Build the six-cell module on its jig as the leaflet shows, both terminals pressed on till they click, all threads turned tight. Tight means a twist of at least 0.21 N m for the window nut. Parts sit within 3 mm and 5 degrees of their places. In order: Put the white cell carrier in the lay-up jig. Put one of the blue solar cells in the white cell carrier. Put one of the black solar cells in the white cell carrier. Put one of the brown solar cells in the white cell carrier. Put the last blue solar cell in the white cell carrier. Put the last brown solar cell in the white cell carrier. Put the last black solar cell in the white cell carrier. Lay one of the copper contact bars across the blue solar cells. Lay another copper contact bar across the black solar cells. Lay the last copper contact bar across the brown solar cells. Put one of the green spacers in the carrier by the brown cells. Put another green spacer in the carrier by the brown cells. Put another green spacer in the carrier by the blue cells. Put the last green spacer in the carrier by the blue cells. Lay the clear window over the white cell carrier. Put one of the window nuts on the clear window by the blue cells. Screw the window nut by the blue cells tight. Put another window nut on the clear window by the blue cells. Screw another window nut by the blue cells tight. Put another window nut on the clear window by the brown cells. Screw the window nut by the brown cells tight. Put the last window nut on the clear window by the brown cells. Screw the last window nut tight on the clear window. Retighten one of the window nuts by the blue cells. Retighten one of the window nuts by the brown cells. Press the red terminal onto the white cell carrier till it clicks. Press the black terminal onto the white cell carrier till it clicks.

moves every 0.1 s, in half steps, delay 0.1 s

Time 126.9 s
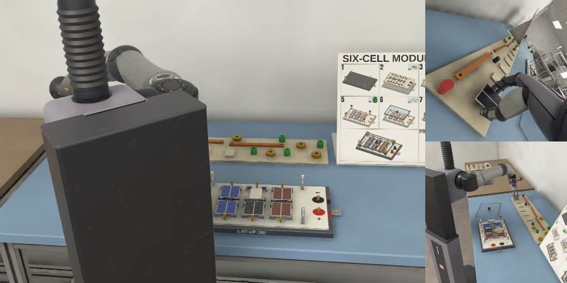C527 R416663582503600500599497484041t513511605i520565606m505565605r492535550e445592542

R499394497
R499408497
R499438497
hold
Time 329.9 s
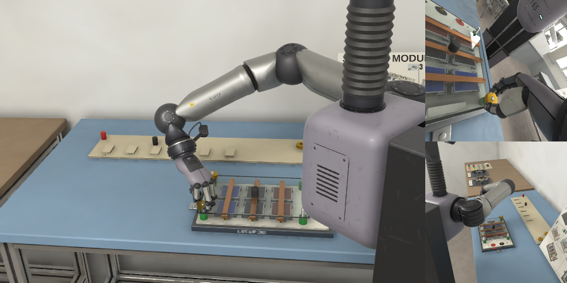C527 R488659488501600499536499407019t512523604i520554605m505555605r492537547e544590520

R499500497499660502500
R499500497499652502500
R499500497498612503500
R498500499498566503500
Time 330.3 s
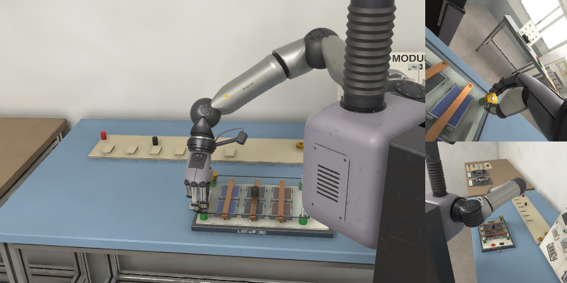C527 R488659488500600499458499409019t512523604i520554605m506555605r492537547e559583526

hold
hold
hold
R500500500
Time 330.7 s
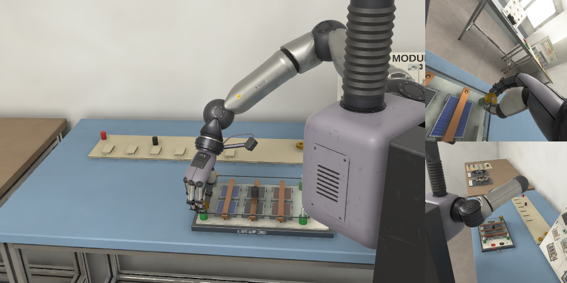C527 R488659488499600499447498415019t512523604i520554605m506555605r492537547e561581527

Rt503516495i499494498m499492497
R500500500500492500500t501505499i500498500m500497499
R498500499500482500500t500499500i500501500m500501500
R498500499500458500500t500498500i500502500m500502500
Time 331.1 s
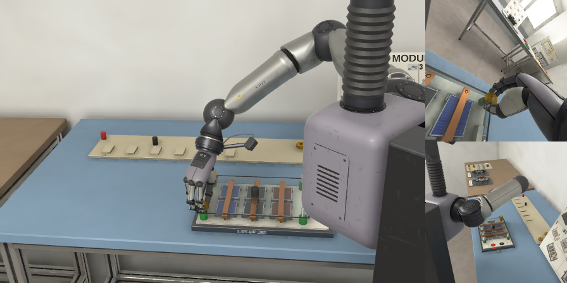C527 R488659488499600499450498414022t512522604i520555605m505557605r492537547e561582527

R499502497500434500500t500497500i500502500m500503500
R498500499500402500500t499496500i500503500m500504500
R499500497500376500500t500496500i500504500r500499504
R498498496498358499500t500498500r500497505
